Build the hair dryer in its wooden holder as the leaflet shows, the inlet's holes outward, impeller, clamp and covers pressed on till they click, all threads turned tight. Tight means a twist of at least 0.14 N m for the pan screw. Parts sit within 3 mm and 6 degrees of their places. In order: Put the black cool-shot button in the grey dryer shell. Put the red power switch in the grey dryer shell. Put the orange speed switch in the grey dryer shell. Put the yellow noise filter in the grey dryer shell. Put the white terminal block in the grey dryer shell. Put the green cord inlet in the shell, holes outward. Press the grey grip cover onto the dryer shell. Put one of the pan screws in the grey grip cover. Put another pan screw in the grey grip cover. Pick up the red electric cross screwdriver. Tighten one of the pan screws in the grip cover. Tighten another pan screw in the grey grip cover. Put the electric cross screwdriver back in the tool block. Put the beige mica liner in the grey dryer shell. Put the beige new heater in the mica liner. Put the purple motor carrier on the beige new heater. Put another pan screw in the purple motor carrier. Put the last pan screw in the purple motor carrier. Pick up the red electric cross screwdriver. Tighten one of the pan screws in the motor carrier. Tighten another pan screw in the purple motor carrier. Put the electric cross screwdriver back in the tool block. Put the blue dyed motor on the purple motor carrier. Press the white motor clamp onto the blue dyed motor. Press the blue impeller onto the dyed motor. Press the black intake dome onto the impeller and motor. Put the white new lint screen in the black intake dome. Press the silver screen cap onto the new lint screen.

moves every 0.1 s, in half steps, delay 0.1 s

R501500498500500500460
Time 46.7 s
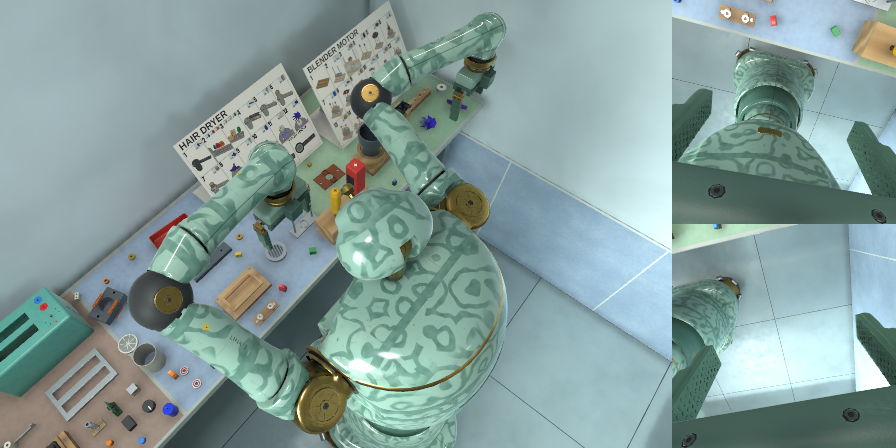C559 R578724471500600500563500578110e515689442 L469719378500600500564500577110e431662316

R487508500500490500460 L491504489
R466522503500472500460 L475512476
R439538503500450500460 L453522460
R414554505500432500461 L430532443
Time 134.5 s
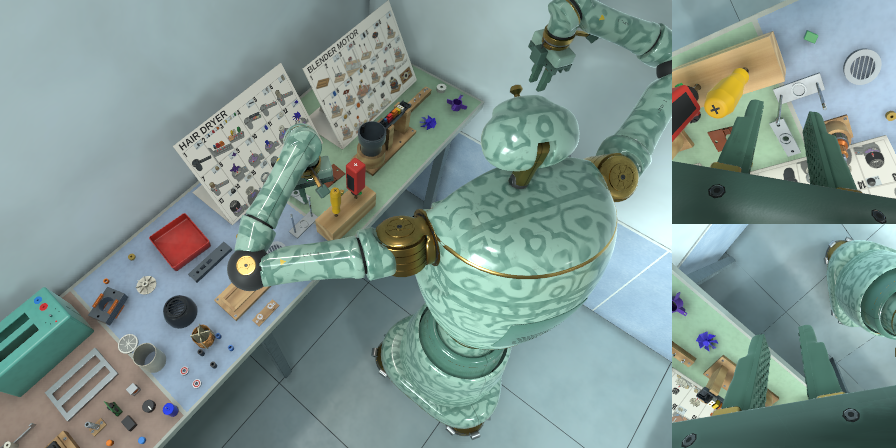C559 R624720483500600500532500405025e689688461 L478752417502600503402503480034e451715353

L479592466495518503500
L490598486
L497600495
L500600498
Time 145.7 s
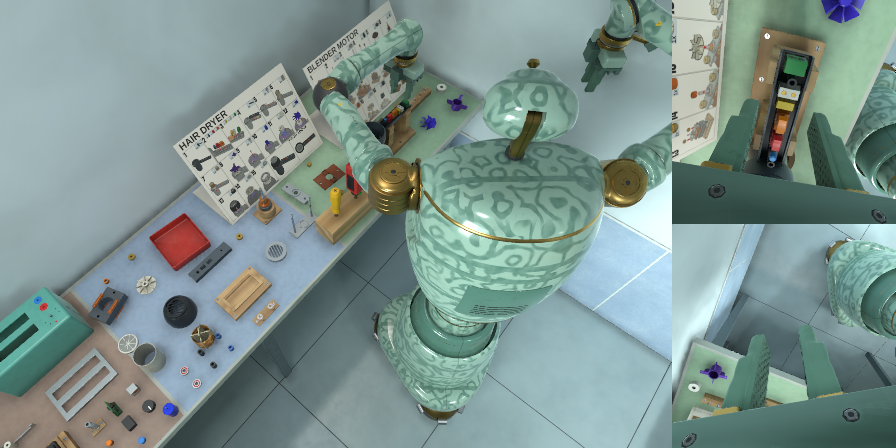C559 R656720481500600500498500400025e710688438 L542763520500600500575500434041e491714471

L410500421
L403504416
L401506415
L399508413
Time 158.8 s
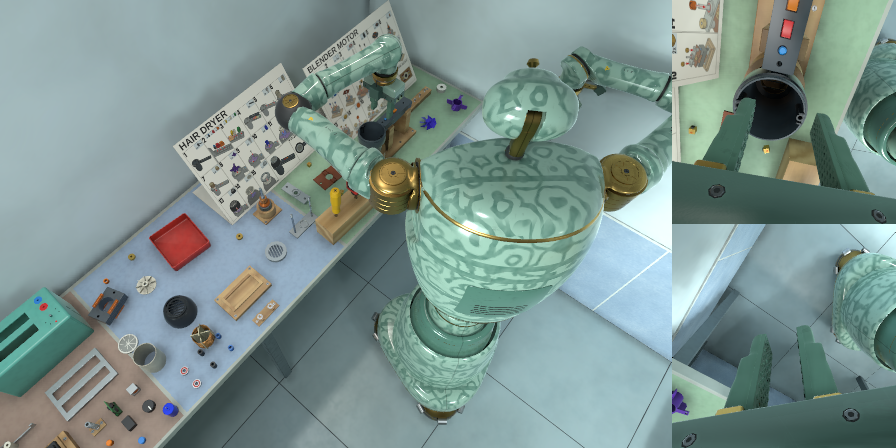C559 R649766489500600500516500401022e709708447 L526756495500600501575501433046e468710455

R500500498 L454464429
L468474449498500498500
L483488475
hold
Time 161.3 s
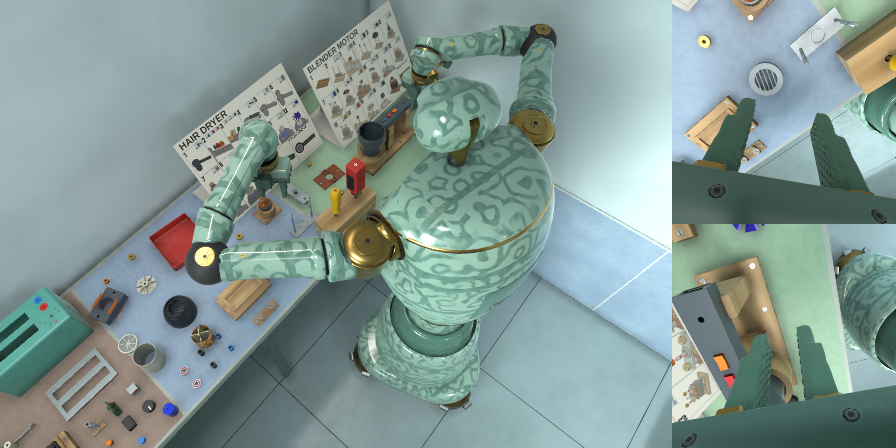C559 R553767507500600500574500432022e625709510 L453749420500600500600500493046e432707351

hold
hold
hold
hold
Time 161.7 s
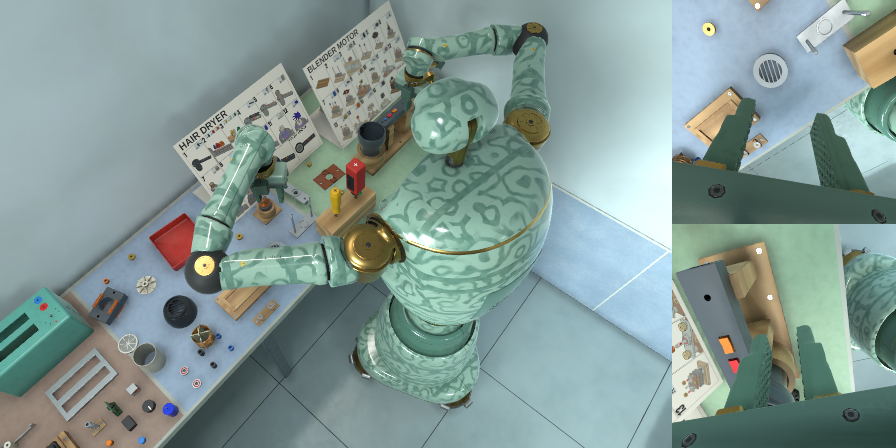C559 R550767506500600500575500434022e622709511 L452749417500600500600500496046e432707348

R502498501
R505488512
R509480525
R512484541
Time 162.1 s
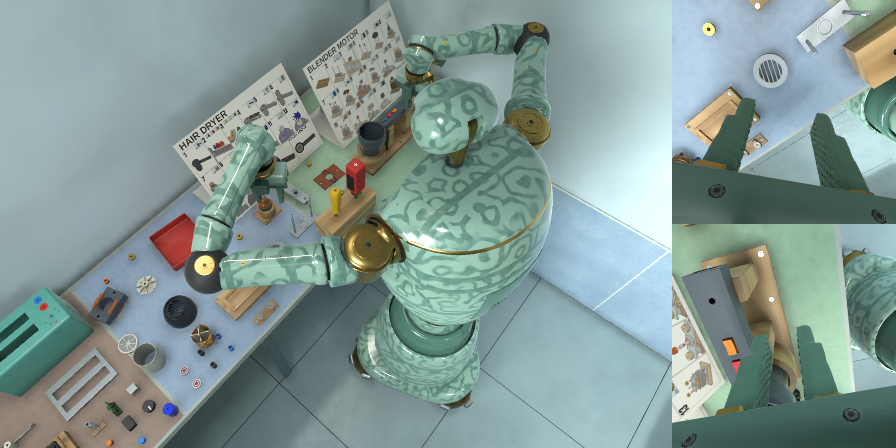C559 R550765508500600500575500434022e623708511 L452749417500600500600500496046e432707348

R515492552
R518500555
R519506556
R520510563
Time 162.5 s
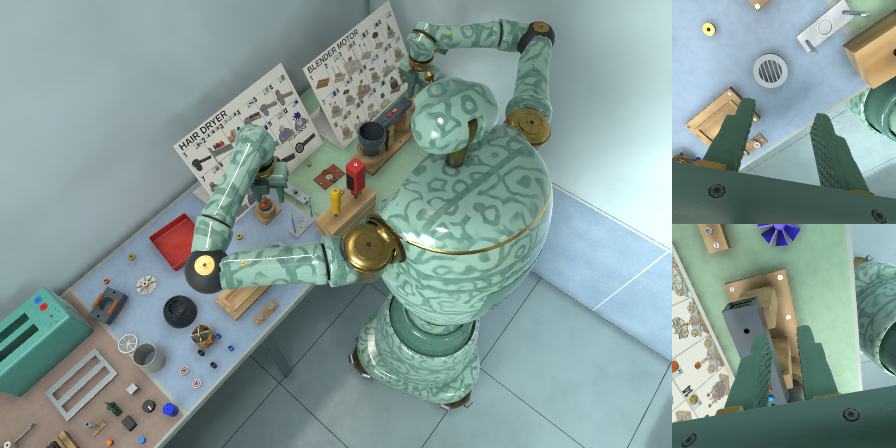C559 R553764519500600500575500434022e625708510 L452749417500600500600500496046e432707348

R523512574
R528516591
R532520604500498500500
R532526607
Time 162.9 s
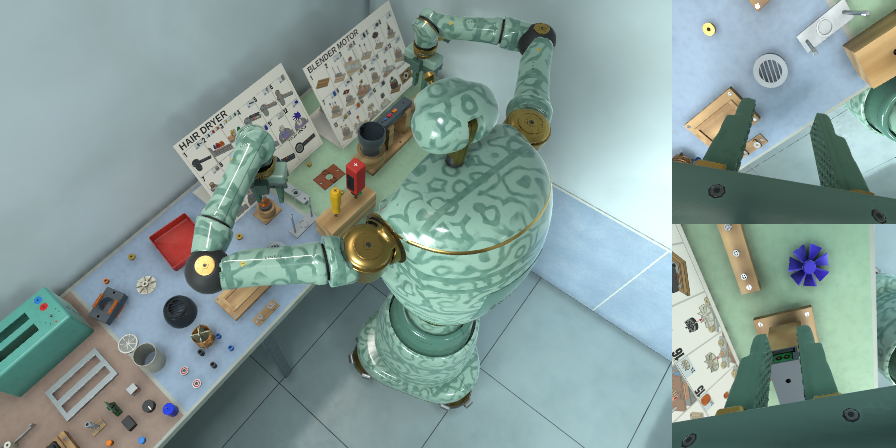C559 R559767537500600499575500434022e627708510 L452749417500600500600500496046e432707348

R530534603
R527550588
R521566566
R512580541
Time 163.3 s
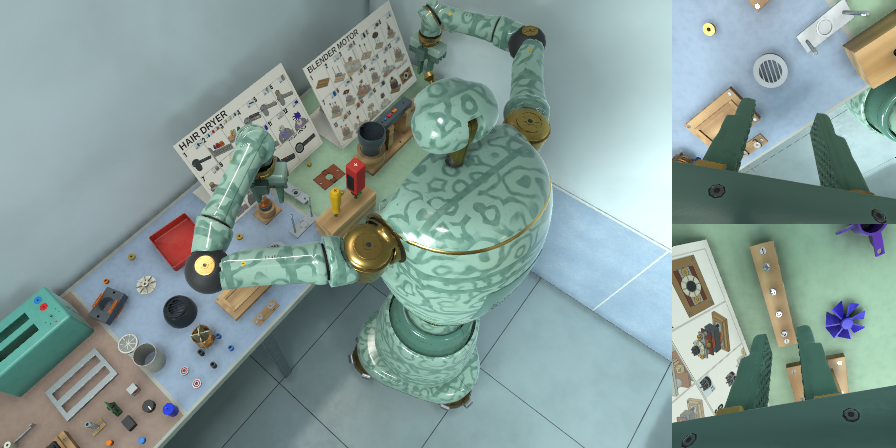C559 R565776557500600499576499435022e621712511 L452749417500600500600500496046e432707348

R506584522
R501574507
R500556500
R499530497
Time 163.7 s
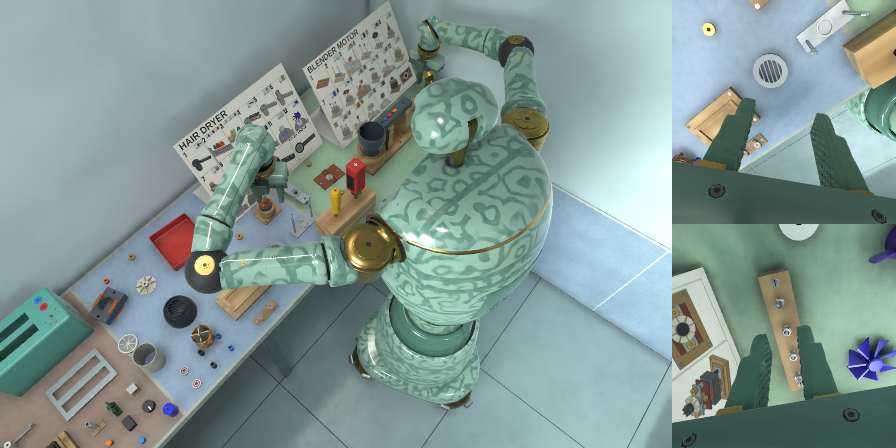C559 R566793561500600499576499435022e617720512 L452749417500600500600500496046e432707348

hold
hold
hold
R510510510502500501500
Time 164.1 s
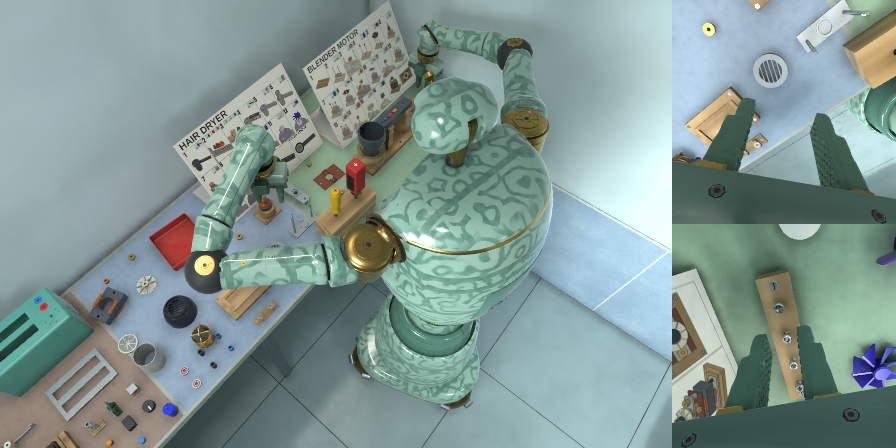C559 R566795561500600500576500435022e616721512 L452749417500600500600500496046e432707348

R518520521
R517528519
R510528510
R505518503
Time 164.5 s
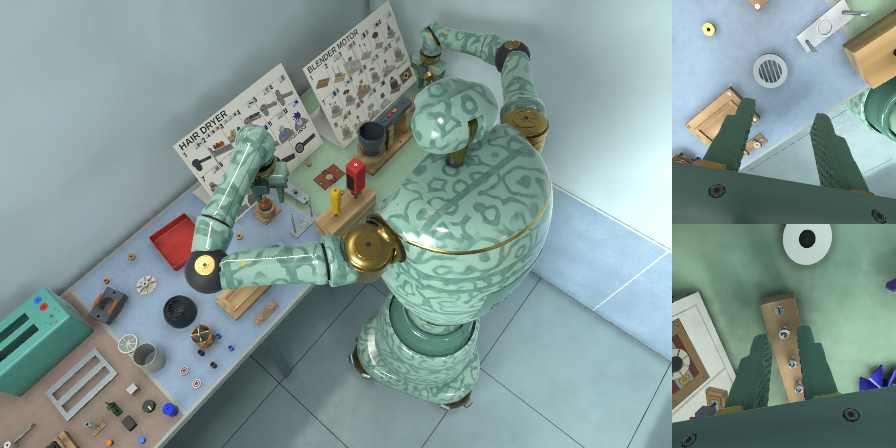C559 R569800565500600500576500435022e615724512 L452749417500600500600500496046e432707348

hold
hold
R500498500500500500485
hold
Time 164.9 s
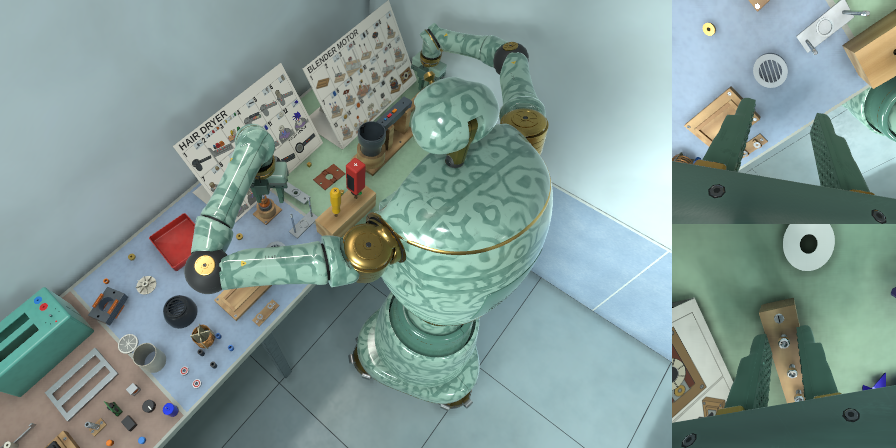C559 R569802565500600500576500435021e615725512 L452749417500600500600500496046e432707348

hold
hold
R501496498
R501482498
R502462501
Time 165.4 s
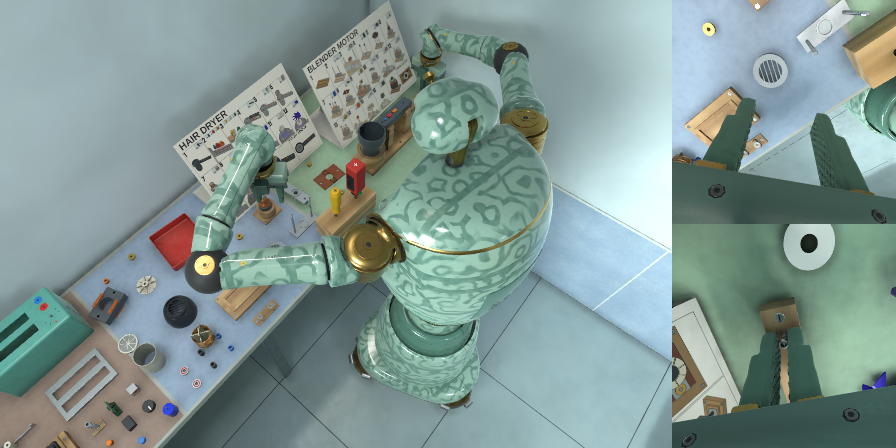C559 R569801565500600500576500435008e615725512 L452749417500600500600500496046e432707348

R500430500
R497404496
R493388484
R481388469
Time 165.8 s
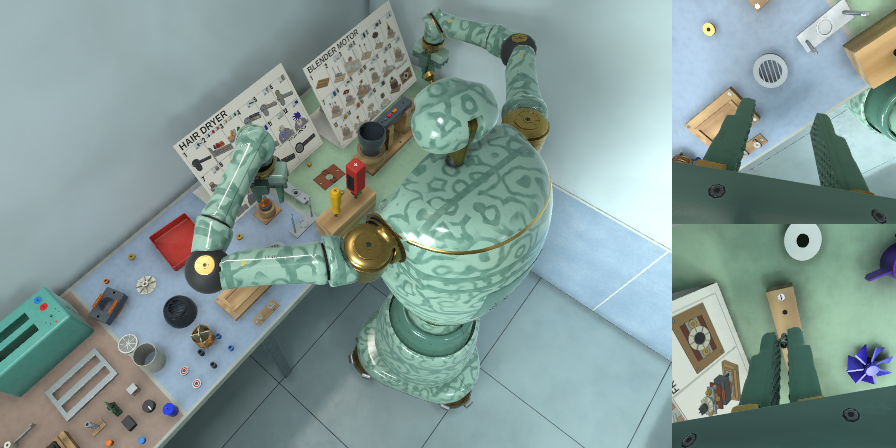C559 R569785565500600500576501435008e618718512 L452749417500600500600500496046e432707348

R465406444
R449430419
R439456403
R433472397
